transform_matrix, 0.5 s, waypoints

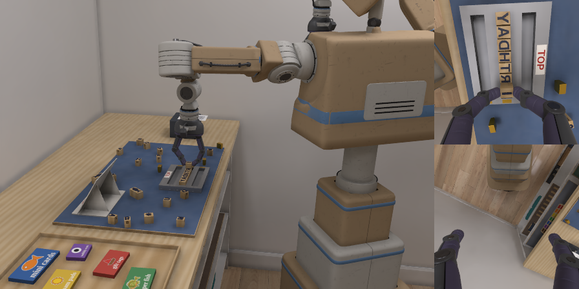R 347 -12 351, 0 0 -100, 0 100 0, 126, tips 0 -74 146, 0 74 147. L 209 496 57, 0 0 -100, 43 91 0, 15, tips 0 16 146, 0 -15 146. Base. Camera -1132 834 629, 89 -29 -35, -30 -95 2
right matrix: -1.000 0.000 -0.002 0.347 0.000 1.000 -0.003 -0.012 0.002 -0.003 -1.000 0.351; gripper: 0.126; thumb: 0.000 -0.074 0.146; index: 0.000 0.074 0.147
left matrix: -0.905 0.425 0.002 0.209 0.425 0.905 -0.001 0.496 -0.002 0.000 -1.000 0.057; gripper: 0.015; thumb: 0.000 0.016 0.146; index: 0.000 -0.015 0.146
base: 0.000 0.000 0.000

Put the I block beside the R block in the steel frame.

right matrix: -1.000 0.000 -0.001 0.347 0.000 1.000 -0.002 -0.012 0.001 -0.002 -1.000 0.351
left matrix: -0.905 0.426 0.003 0.209 0.426 0.905 -0.001 0.496 -0.003 0.000 -1.000 0.045; gripper: 0.000; thumb: 0.000 0.009 0.143; index: 0.000 -0.001 0.141
